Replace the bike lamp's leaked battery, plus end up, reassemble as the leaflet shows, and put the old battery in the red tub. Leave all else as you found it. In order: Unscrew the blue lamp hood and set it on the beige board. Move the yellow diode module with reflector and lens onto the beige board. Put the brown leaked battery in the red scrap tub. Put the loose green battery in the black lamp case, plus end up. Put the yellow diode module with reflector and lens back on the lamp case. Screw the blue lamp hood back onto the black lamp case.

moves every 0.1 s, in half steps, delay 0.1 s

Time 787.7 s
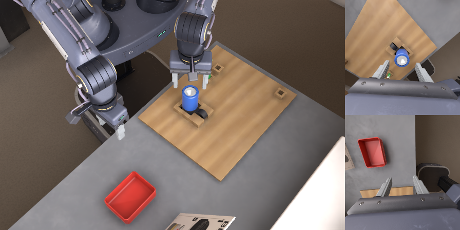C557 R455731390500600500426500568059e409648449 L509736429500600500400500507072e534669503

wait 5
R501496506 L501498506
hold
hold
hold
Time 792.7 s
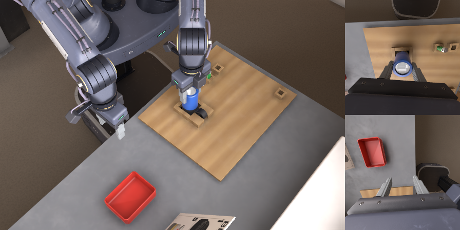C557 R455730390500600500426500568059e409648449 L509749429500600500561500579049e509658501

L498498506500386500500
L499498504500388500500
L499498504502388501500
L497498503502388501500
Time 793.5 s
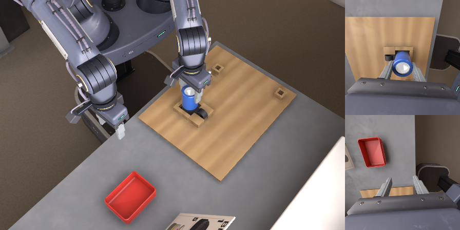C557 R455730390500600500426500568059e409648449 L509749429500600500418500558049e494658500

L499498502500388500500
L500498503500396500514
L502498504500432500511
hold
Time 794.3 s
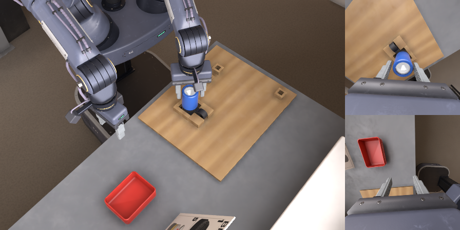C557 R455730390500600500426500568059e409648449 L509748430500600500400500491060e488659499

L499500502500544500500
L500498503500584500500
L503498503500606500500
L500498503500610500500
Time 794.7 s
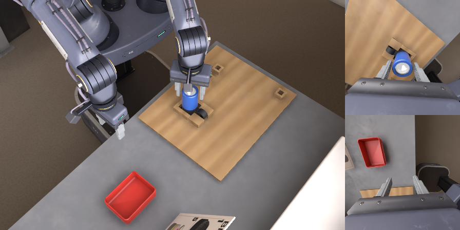C557 R455730390500600500426500568059e409648449 L509749429500600500409500540060e492658500

L500498503500612500500
L500498503500614500500
L500498503500612500500
L500498503500610500500
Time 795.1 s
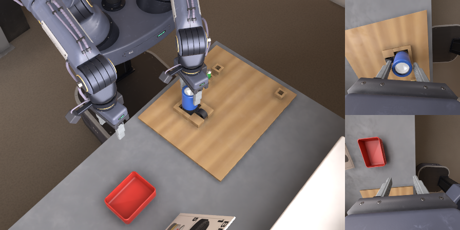C557 R455730390500600500426500568059e409648449 L509749430500600500466500594060e499658501

L500498503499612502500
L500500503500610500500
L500500503500610500500
L499498502500614500500
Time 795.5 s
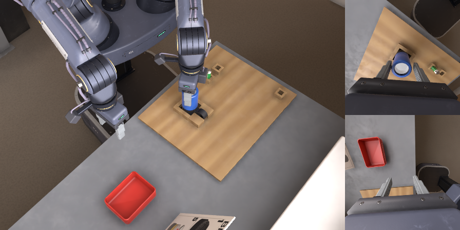C557 R455730390500600500426500568059e409648449 L509749430500600500544500590060e507658501

L502498501500612500500
L500498503500612500500
L500498503500612500500
L500498503500612500500
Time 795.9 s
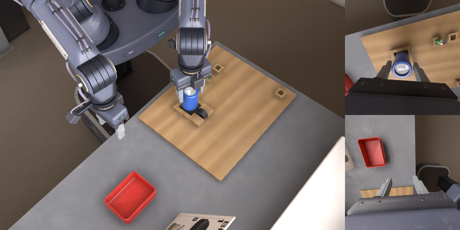C557 R455730390500600500426500568059e409648449 L509749430500600500596500530060e514659502

L500498503500610500500
L500498503500614500500
L500500503500612500500
L500500503500610500500
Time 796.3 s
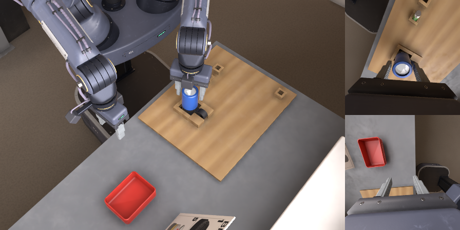C557 R455730390500600500426500568059e409648449 L509748430500600500587500451060e520661502

L499498502500608500500
L499498502500610500500
L500498503500614500500
L500500503500612500500
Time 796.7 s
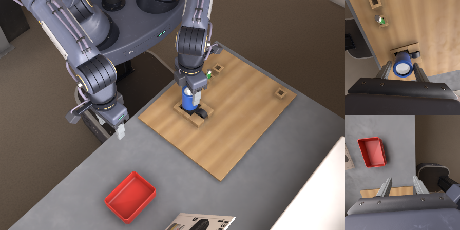C557 R455730390500600500426500568059e409648449 L509748429500600500526500403060e525664502

L500500503500610500500
L500498503500610500500
L502498501500610500500
L500498503500612500500
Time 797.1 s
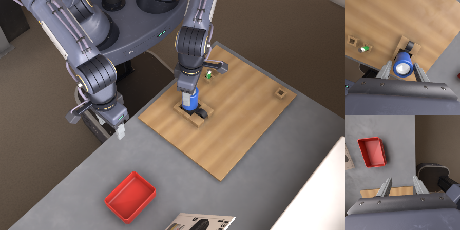C557 R455730390500600500426500568059e409648449 L509748429500600500448501414060e530668502

L500500503499610502500
L500500503499612502500
L500498503500612500500
L499498502500602500500
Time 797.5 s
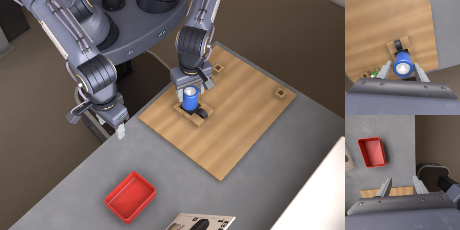C557 R455730390500600500426500568059e409648449 L509748430500600500403500477060e534671502

L499498502500568500500
L500500503500528500500
hold
L500498503499500502480
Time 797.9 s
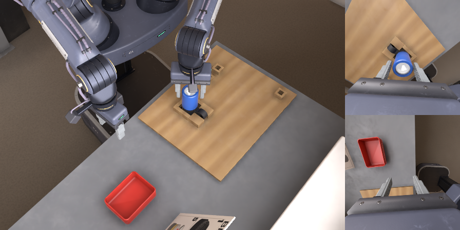C557 R455730390500600500426500568059e409648449 L509749429500600501400500507060e536673501

hold
hold
hold
hold
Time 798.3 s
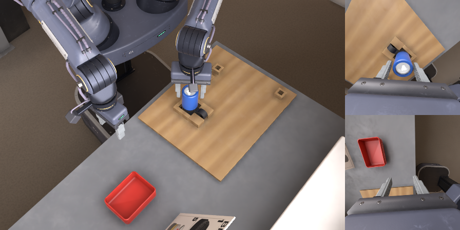C557 R455730390500600500426500568059e409648449 L509748429499600500400499507049e536673501

hold
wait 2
L500498503498456499500
L500498503500410500500
L500498503500390500500
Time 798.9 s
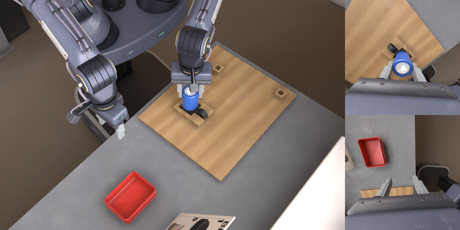C557 R455730390500600500426500568059e409648449 L509748430500600500401500487049e534671502

L502498501500388500500
L500498503501386498500
L502498501501388498500
L500498503500388500500
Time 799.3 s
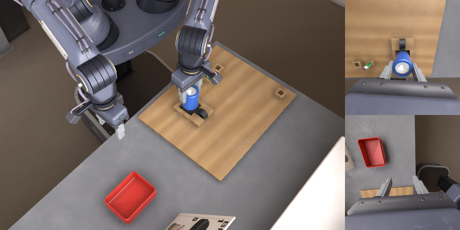C557 R455730390500600500426500568059e409648449 L509748429500600500441500419049e529667502

L502498504500390500500
L502498504501388498500
L502498504501386498500e478490498
L502498504501388498500
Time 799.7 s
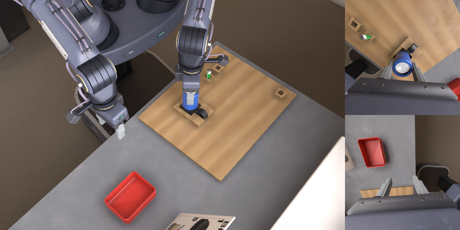C557 R455730390500600500426500568059e409648449 L509748429500600500516500401049e525664502

L501498506501386498500
L501498506503388500500
L501498506502388501500
L500498503500390500500
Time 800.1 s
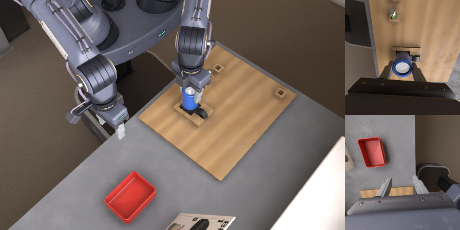C557 R455730390500600500426500568059e409648449 L509748429500600500583500444049e520661502

L499498504500386500500
L499498504500390500500
L500498503500388500500
L500500503503386500500
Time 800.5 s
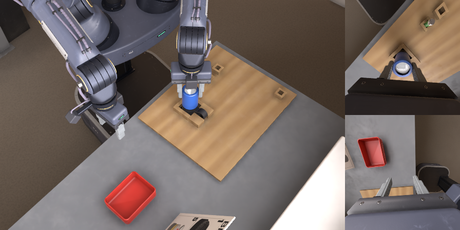C557 R455730390500600500426500568059e409648449 L509748429500600499598500520049e513659502

L500500503502388501500
L499498504500388500500
L499498504500390500500
L499498504501386498500
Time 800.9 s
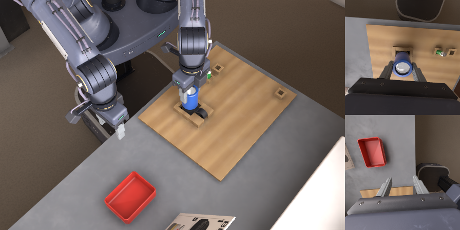C557 R455730390500600500426500568059e409648449 L509748429500600500553500585049e506658502

L500498503500386500500
L500498503500390500500
L500498503500390500500
L500498503501388498500
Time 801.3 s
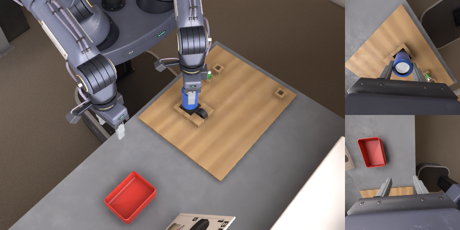C557 R455730390500600500426500568059e409648449 L509748429500600499475500597049e499657501

L500498503501390498500
L499498504500390500500
L501498506500388500500
L502498504500386500500
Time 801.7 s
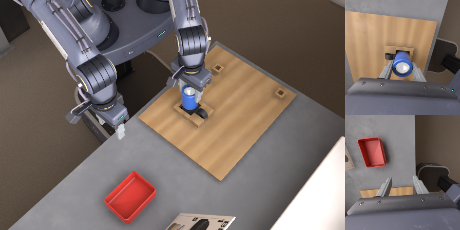C557 R455730390500600500426500568059e409648449 L509748429500600499413500549049e492658500

L500498503502396501514
L500498503500432500511
hold
L500498503501496498500
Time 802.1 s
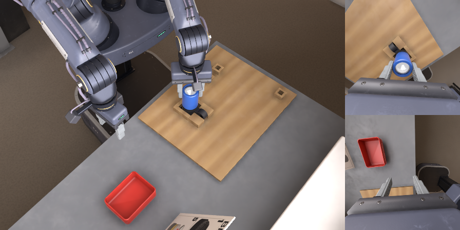C557 R455730390500600500426500568059e409648449 L509748429500600499400500491049e487659499

hold
hold
L500500503500508500500
L500500503500546500500
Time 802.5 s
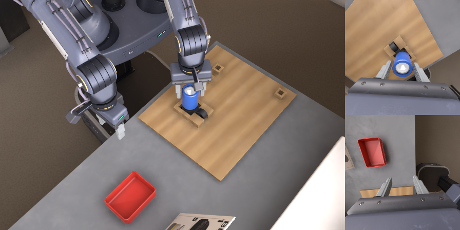C557 R455730390500600500426500568059e409648449 L509748429500600500400500491060e487659499

L500498503500586500500
L500498503499608502500
L500498503499612502500
L500498503500610500500
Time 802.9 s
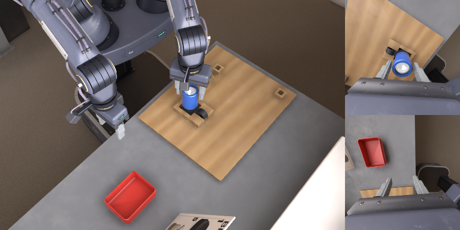C557 R455730390500600500426500568059e409648449 L509748430500600500413500549060e494658500

L500498503500612500500
L500498503500612500500
L502498501500612500500
L499498502500612500500
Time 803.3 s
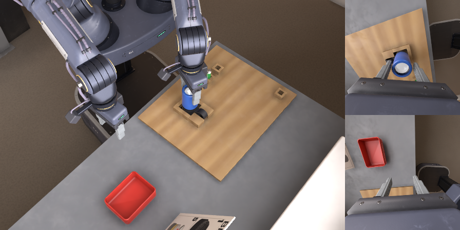C557 R455730390500600500426500568059e409648449 L509748430500600500476500597060e501657501

L499500502500610500500
L500498503500610500500
L502498504500610500500
L500498503500610500500
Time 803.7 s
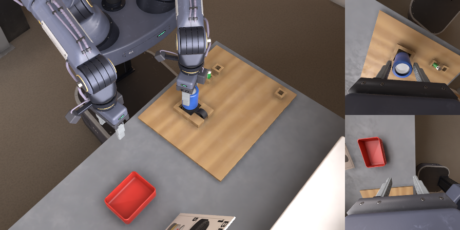C557 R455730390500600500426500568059e409648449 L509748429500600500553500585060e508658502

L500498503500612500500
L500498503500612500500
L500498503500610500500
L499500502500610500500
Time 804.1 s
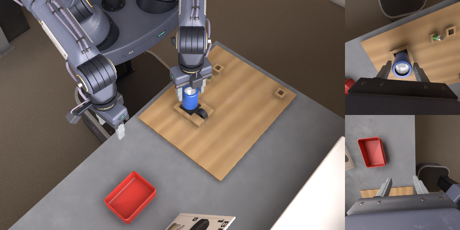C557 R455730390500600500426500568059e409648449 L509748430500600500598500521060e514659502

L499500502500612500500
L500500503500614500500
L500498503500612500500
L500498503500612500500
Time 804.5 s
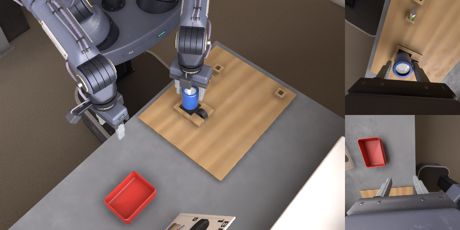C557 R455730390500600500426500568059e409648449 L509748430500600500583500444060e521662502

L502498501500612500500
L502498501500610500500
L500500503500614500500
L499500504500610500500
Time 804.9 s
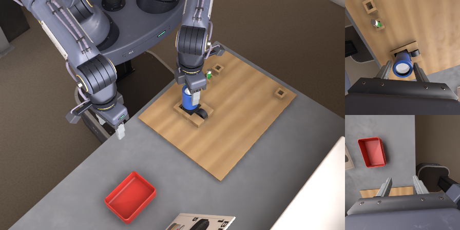C557 R455730390500600500426500568059e409648449 L509748429500600500516500401060e526665502

L500500503500610500500
L500498503500612500500
L500498503500612500500
L500498503500614500500
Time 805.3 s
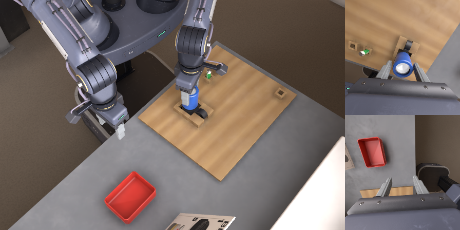C557 R455730390500600500426500568059e409648449 L509748430500600500441501419060e531668502

L499498502499612502500
L500498503499612502500
L500500503500604500500
L500500503500566500500
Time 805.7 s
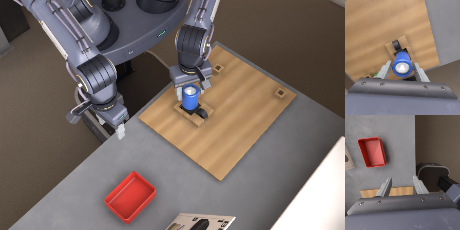C557 R455730390500600500426500568059e409648449 L509748430500600500401500487060e535672502

L499498502500528500500
L502498501
L500498503500500500480
hold
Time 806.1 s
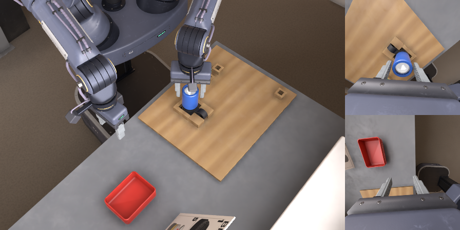C557 R455730390500600500426500568059e409648449 L509748429500600500400500508060e535672501

L500498503
hold
hold
hold
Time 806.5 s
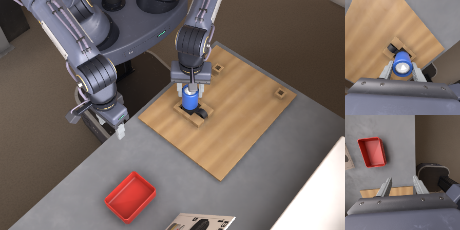C557 R455730390500600500426500568059e409648449 L509748430500600501400500507049e535672501

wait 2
L500498503498454499500
L500498503498410499500e490490500
L500498503500390500500
L502498501500388500500
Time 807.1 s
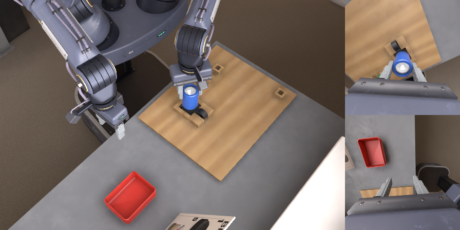C557 R455730390500600500426500568059e409647449 L509748430500600500409500459049e534670502

L500498503500386500500
L500498503498386499500
L500498503500388500500
L500498503501386498500
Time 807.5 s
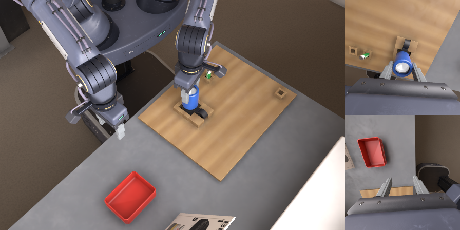C557 R455730390500600500426500568059e409647449 L509747429499600500468499405049e529666502

L502498504501390498500
L502498504501390498500
L502498504501386498500
L502498504501388498500
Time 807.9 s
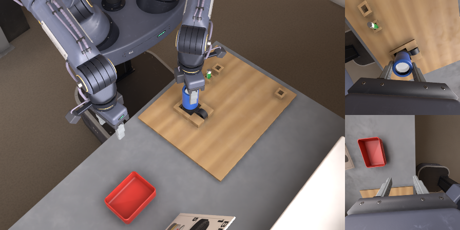C557 R455730390500600500426500568059e409647449 L509747429500600499545500411049e524663502

L501498506501388498500
L501498506503388500500
L501498506502388501500
L501498506500388500500
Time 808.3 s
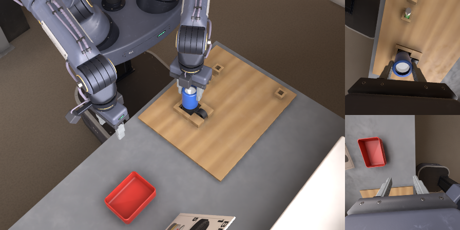C557 R455730390500600500426500568059e409647449 L509747429500600499596500472049e518660502

L501498506501388498500
L501498506503388500500
L499498504503390500500
L499498504502388501500
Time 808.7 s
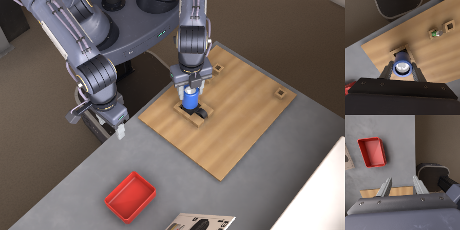C557 R455730390500600500426500568059e409647449 L509747429500600499587500550049e511658502

L499498504502390501500
L499498504502388501500
L499498504501390498500
L499498504500388500500
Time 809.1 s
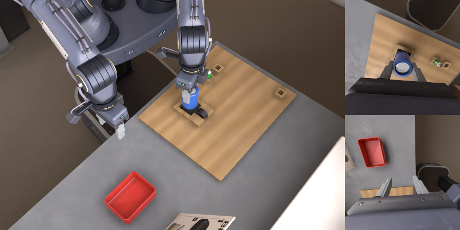C557 R455730390500600500426500568059e409647449 L509747429500600500525500597049e504657502

L499498504500388500500
L499498504502388501500
L497498503502390501500
L497498503500390500500
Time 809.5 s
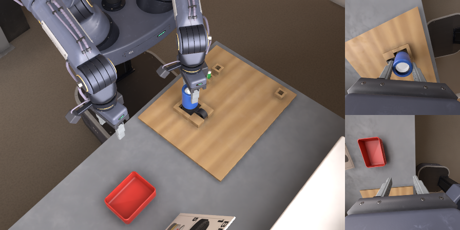C557 R455730390500600500426500568059e409647449 L509747429500600500447500585049e497657501

L497498503500388500500
L500498503500390500500
L500498503502388501500
L500496503500396500500
